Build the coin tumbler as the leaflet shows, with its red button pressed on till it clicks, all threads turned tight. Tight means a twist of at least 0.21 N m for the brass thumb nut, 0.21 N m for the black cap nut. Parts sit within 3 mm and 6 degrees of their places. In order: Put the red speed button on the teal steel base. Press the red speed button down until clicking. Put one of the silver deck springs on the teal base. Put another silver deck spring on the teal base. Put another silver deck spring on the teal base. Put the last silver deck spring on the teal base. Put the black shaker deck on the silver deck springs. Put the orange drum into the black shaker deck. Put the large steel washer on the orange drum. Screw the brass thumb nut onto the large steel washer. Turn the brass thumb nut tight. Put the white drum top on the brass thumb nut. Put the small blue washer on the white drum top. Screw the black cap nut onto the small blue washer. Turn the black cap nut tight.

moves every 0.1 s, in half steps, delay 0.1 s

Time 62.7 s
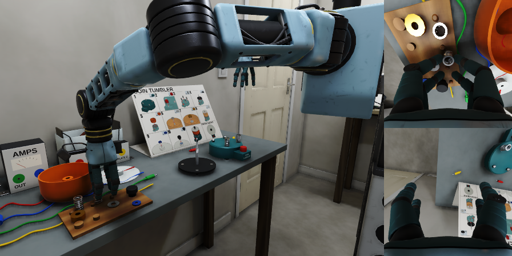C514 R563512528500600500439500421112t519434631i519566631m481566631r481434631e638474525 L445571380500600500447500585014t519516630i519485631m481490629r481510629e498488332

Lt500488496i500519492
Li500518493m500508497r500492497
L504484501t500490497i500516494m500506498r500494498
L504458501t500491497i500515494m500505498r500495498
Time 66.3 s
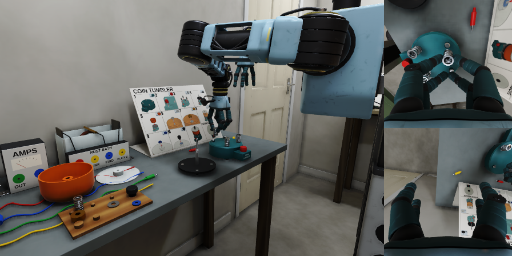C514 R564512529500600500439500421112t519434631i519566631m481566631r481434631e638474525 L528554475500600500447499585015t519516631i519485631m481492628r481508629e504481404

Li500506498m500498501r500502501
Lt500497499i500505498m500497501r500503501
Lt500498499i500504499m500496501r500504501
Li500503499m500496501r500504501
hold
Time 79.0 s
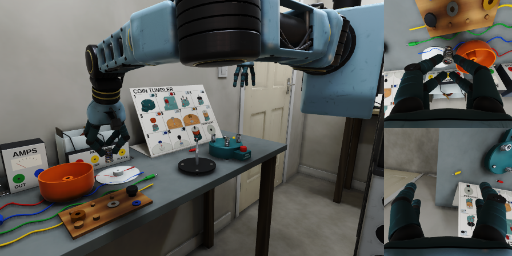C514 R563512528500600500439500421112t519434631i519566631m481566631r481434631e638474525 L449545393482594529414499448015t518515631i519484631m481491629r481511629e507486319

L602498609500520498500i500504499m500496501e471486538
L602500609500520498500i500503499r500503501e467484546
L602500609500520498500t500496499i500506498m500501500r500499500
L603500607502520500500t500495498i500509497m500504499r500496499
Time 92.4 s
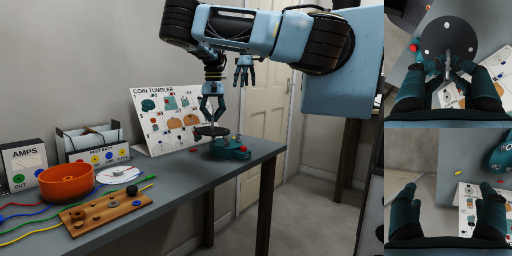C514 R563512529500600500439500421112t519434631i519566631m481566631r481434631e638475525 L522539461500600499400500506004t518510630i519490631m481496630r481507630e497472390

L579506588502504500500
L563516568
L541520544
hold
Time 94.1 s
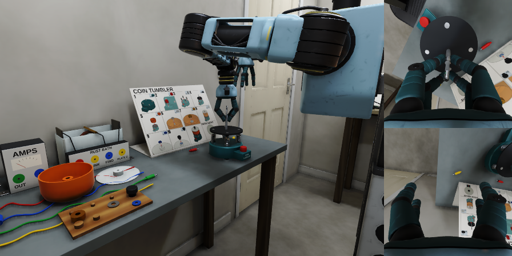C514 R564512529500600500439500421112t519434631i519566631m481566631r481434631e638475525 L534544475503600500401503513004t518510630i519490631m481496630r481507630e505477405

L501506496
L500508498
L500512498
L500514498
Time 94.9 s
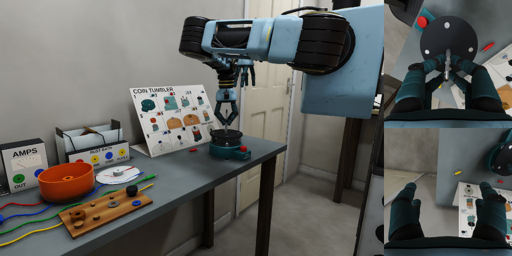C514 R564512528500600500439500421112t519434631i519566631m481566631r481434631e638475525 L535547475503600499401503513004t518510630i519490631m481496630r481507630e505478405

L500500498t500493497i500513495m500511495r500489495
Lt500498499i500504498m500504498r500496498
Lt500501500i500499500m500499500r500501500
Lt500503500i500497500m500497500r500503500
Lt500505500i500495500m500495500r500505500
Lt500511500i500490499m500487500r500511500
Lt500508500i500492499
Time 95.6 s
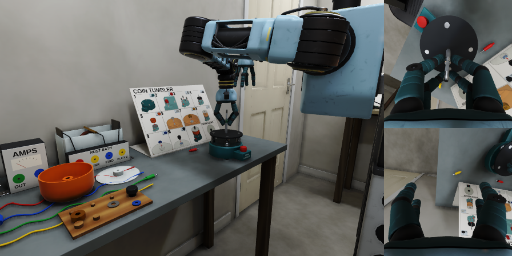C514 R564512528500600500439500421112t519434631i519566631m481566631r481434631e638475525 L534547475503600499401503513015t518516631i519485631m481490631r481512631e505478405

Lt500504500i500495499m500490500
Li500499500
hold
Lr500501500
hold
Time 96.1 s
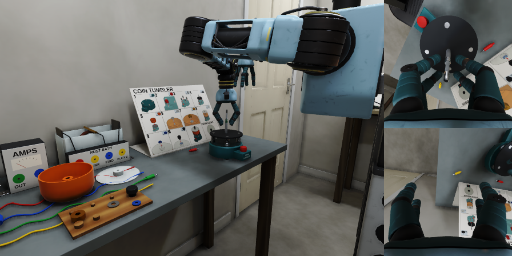C514 R564512528500600500439500421112t519434631i519566631m481566631r481434631e638475525 L535547475503600499401503513024t518520630i519480631m481480631r481520631e505478405

hold
L499474496
L499446496
L501412496
L501394496
L501398496
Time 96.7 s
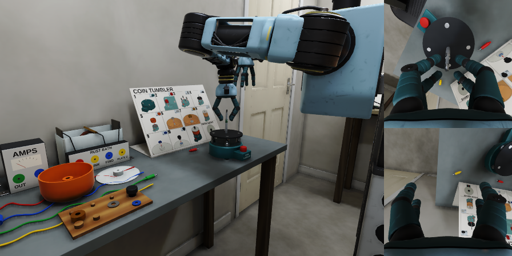C514 R563512528500600500439500421112t519434631i519566631m481566631r481434631e638475525 L534539475503600500401503513024t518520630i519480631m481480631r481520631e505473404

L501414496
L500444498
hold
hold
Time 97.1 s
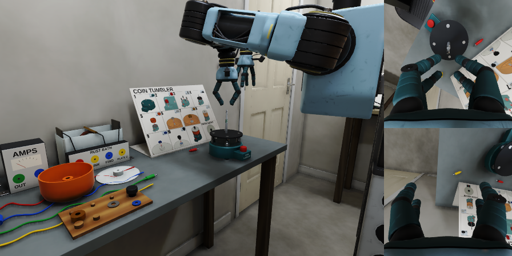C514 R564512528500600500439500421112t519434631i519566631m481566631r481434631e638475525 L534525475503600500401503513024t518520630i519480631m481480631r481520631e506469403

hold
hold
B500501499
B503509492
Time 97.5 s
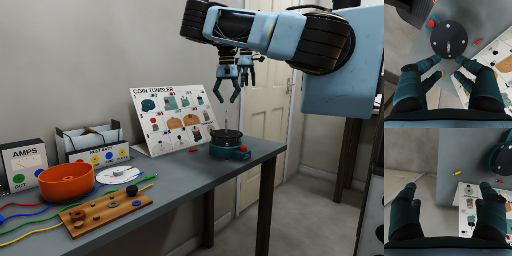C514 R564512528500600500439500421112t519434631i519566631m481566631r481434631e638475525 L534525475503600499401503513024t518520630i519480631m481480631r481520631e506468403

L501500496 B507524480
B512538468
B515546462
B516546462
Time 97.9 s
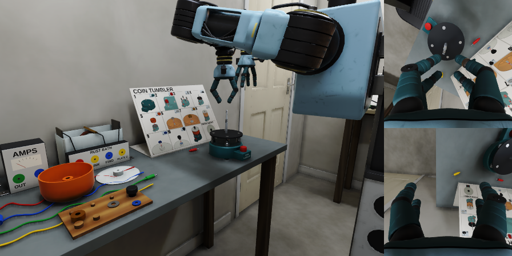C514 R562512523500600500433500426112t519434631i519566631m481566631r481434631e635474514 L529525473503600499402503521024t518520630i519480631m481480631r481520631e494468403

B513538468
B507523480
hold
hold
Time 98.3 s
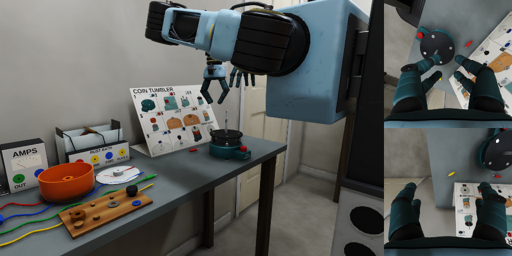C514 R559512519500600500428500431112t519434631i519566631m481566631r481434631e634475505 L523525471503600499404503528024t518520630i519480631m481480631r481520631e486468404

hold
hold
hold
hold
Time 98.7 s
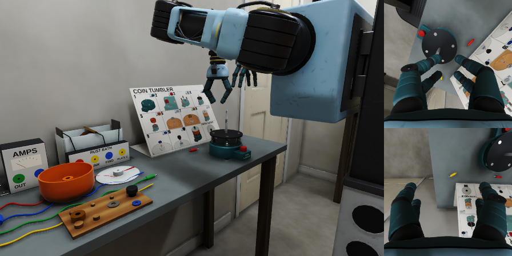C514 R561512520500600500428500430112t519434631i519566631m481566631r481434631e634474506 L524525471503600499404503527024t518520630i519480631m481480631r481520631e486468404

hold
hold
hold
hold
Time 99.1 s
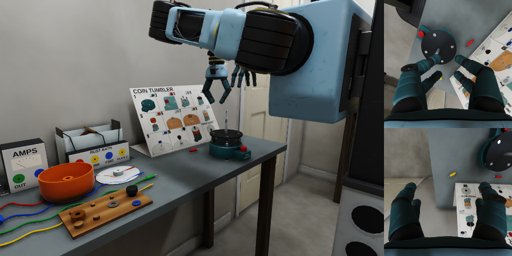C514 R561512520500600500428500430112t519434631i519566631m481566631r481434631e634475505 L525525471503600499404503527024t518520630i519480631m481480631r481520631e486468404

hold
L483492486500496500500t500505500i500495500m500495500r500505500
L467488472500490500500
L437498451500482500500
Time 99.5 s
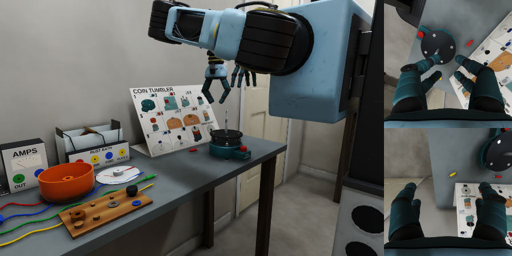C514 R561512520500600500428500430112t519434631i519566631m481566631r481434631e634475505 L522524470503600499403503526030t518523631i519477631m481477631r481523631e484468403

L412512435500474500500
L393526422500468500500
L386534417500466500500
L384536414500466502500
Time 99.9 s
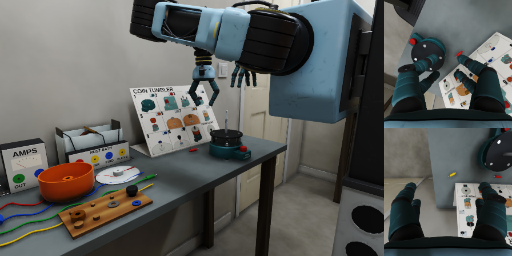C514 R561512520500600500428500430112t519434631i519566631m481566631r481434631e634475505 L507527459503600500401503510033t518525631i519475631m481475631r481525631e474469389

L385536412500466502500
L385534412498466502500
L385536412498466502500
L384536414498464502500
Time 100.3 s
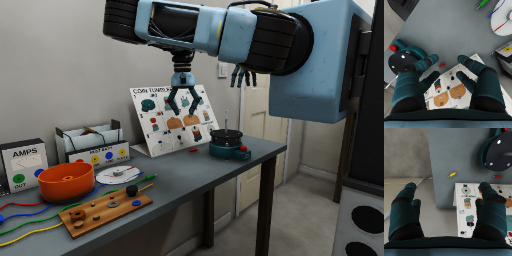C514 R561512520500600500428500430112t519434631i519566631m481566631r481434631e634475505 L488533445502600501400502491033t518525631i519475631m481475631r481525631e467473371

L384536414498464502500
L384536414500464502500e492518408
L384536414500466502500
L384534414500466502500
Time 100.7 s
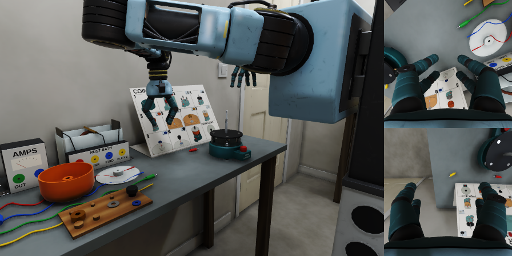C514 R561512520500600500428500430112t519434631i519566631m481566631r481434631e634475505 L469539431502600501404502471033t518525631i519475631m481475631r481525631e465477354

L384534414500466502500
L384536414498466502500
L384536416498464502500
L384536416498466502500
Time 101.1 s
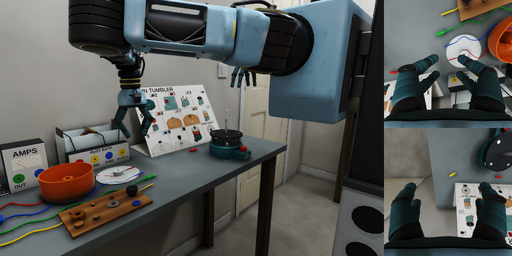C514 R561512520500600500428500430112t519434631i519566631m481566631r481434631e634475505 L450545417502600501412502453033t518525631i519475631m481475631r481525631e466481342

L384536416500466502500
L384534416499466504500
L384534416499466504500e503510486
L386534417499466504500e501504496
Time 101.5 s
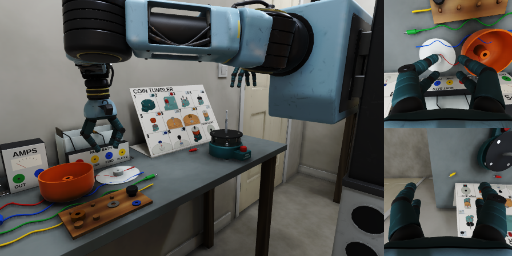C514 R561512520500600500428500430112t519434631i519566631m481566631r481434631e634475505 L431551403502600501422502437033t518525631i519475631m481475631r481525631e467483337

L393534422499468504500e497508505
L418538438499474504500e495512511
L446540459500482502500
L472530479
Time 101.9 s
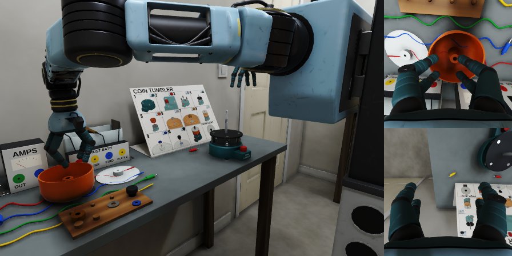C514 R560512520500600500428500430112t519434631i519566631m481566631r481434631e634475505 L416558392501600501433501426033t518525631i519475631m481475631r481525631e467485337

L487516493500496502500
hold
hold
hold
hold
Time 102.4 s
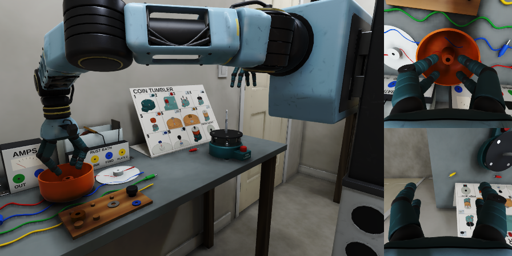C514 R561512520500600500428500430112t519434631i519566631m481566631r481434631e634475505 L415560391500600500435500424033t518525631i519475631m481475631r481525631e467486338

hold
hold
L504498499
L506498501
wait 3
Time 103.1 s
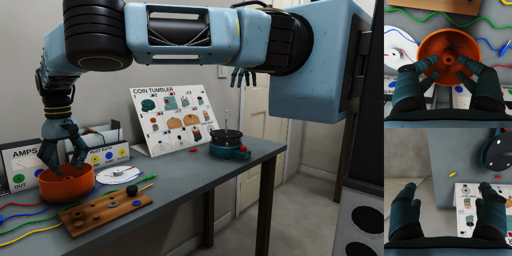C514 R561512520500600500428500430112t519434631i519566631m481566631r481434631e634475505 L415560392500600500435500424033t518525631i519475631m481475631r481525631e467486338

hold
L502516498t500496500i500505500m500504500r500495500
L502534498
L502548498m500504500
L502552498t500496500i500505500m500504500r500495500
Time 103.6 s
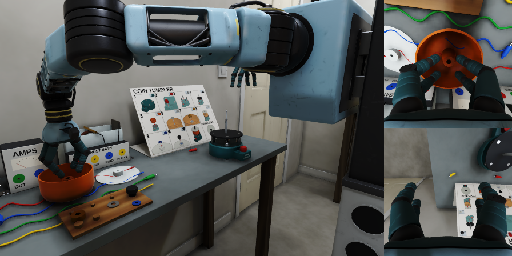C514 R561512520500600500428500430112t519434631i519566631m481566631r481434631e634475505 L415564392500600500434500424026t518521630i519479631m481479631r481521631e467487339

L502546500i500505500m500504500r500496500
L502534500t500496500i500505500m500504500r500496500
L502518498t500496500i500505500m500504500r500496500
L502508498i500505500m500504500r500496500
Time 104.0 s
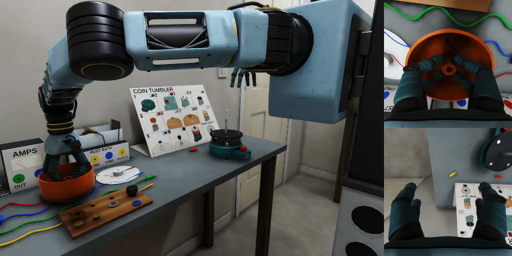C514 R561512520500600500428500430112t519434631i519566631m481566631r481434631e634475505 L415571392500600500435500424016t518517630i519484631m481483631r481516631e466489341

Lt500496500i500505500m500504500r500496500
Li500505500m500504500r500496500
Lt500496500m500504500r500495500
Lt500496500m500504500
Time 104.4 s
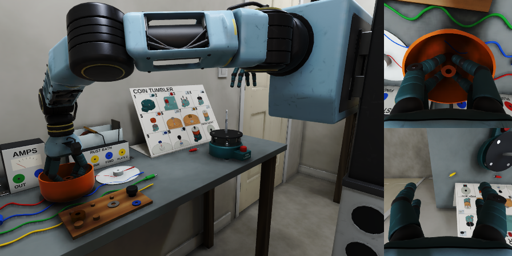C514 R561512520500600500428500430112t519434631i519566631m481566631r481434631e634475505 L415571392500600500435500424009t518513631i519489631m481487631r481513631e466489341

Lm500499501r500499500
Lt500490495i500519491m500517492r500482491
L502484498t500480489i500533480m500531481r500468480
L502460498t500478487i500535476m500535477r500465476
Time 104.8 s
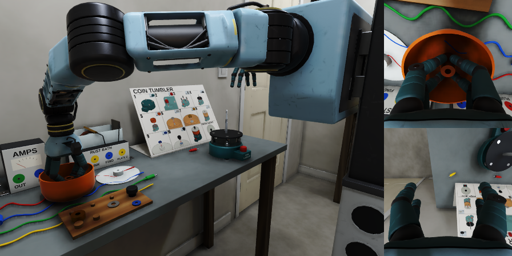C514 R561512520500600500428500430112t519434631i519566631m481566631r481434631e634475505 L415571392500600500434500424000t519508629i519493630m481493629r481508630e466489341

L517438508500504500500t500483491i500530480m500527482r500470481
L542430524500510500500t499485492i500528481m500524484r500472482
L570432543500518500500t499487493i500526483m500520487r500474484
L590442555500524500500t498490495i500523486m500517489r500477487
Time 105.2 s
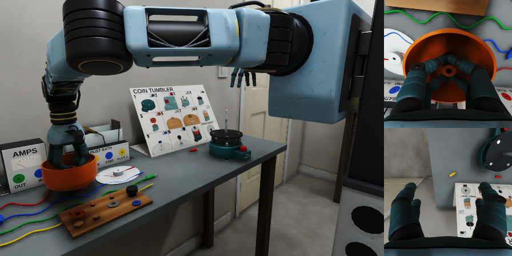C514 R561512520500600500428500430112t519434631i519566631m481566631r481434631e634475505 L420561395500600500431500427000t520505628i519493630m481497628r481507629e467486337

L602450564500528500500t498492496i500521488m500515491r500479489e503480497
L608456566500528500500t498493497i500519489m500513492r500481490
L610458568500530500500t498494497i500518490m500512493r500482491
L610458566500530498500t498494498i500517491m500511494r500483492
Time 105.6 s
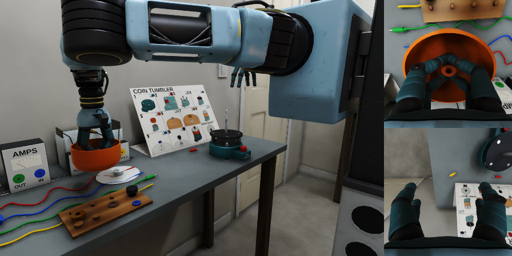C514 R561512520500600500428500430112t519434631i519566631m481566631r481434631e634475505 L436554406499600500421500439000t520505628i519493630m481497628r481507630e467483337

L610458568500530498500t498495498i500516491r500484492
L610458568500530498500i500516492m500510495r500485493
L610458568500528498500t498496499i500514493m500509496r500486494
L610456568500528498500i500513494m500507496r500488494e491474555
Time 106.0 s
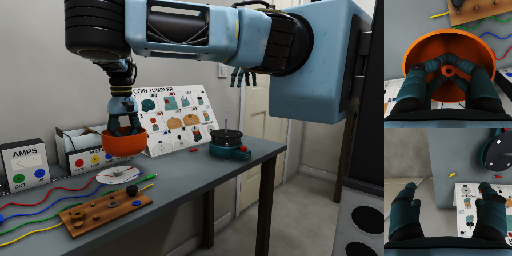C514 R561512520500600500428500430112t519434631i519566631m481566631r481434631e634475505 L453547417500600500412500453000t520505628i519493630m481497628r481507630e466481342

L610458566500528500500t498497499i500512494m500507497r500489495
L610458566500530500500t499498499i500509495m500505497r500491496
L610458566500530500500t499499500i500507497m500503499r500494497
L608458566500530498500t499501501i500505498m500501500r500496499
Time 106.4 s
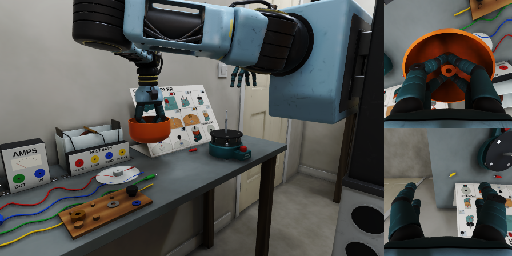C514 R561512520500600500428500430112t519434631i519566631m481566631r481434631e634475505 L471540428499600500405499468000t520506629i519492631m481496629r481507630e465477352

L608458566500530498500i500505498m500501500
L608458566500528498500i500504498m500501500r500497499
L608458566500528498500t499501501i500503499m500499500r500498499e518470594
L608458566500528498500t499502501i500502499r500499499
